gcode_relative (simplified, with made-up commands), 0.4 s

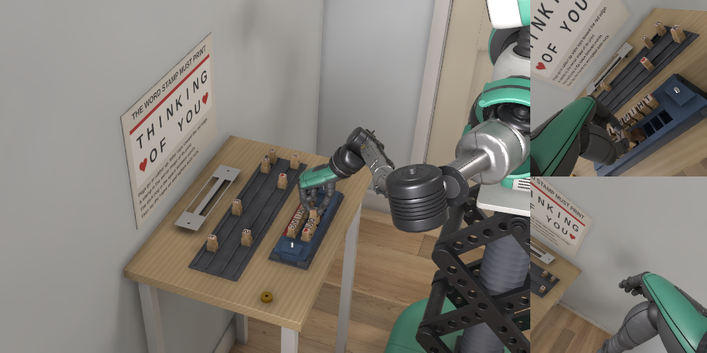R 441 -179 1278, 0 0 -100, 100 0 0, 96, tips 15 -12 123, 21 106 124, 4 106 125, -13 107 122, -28 104 102. L 414 231 905, -2 15 -99, -100 2 2, 4, tips 16 -33 124, 16 -60 125, 6 -45 63, -10 -43 56, -22 -42 51. Base. Camera 45 1426 1939, 30 -74 -60, -92 -38 0

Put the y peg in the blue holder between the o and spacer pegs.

T2 G91 G1 X1.7 Y-1.8 Z-4.8 A0.0 B1.3 C-1.5 S0.0
T2 M100 (thumb) -0.4 1.7 0.6
T2 M100 (index) -0.1 -1.9 0.3
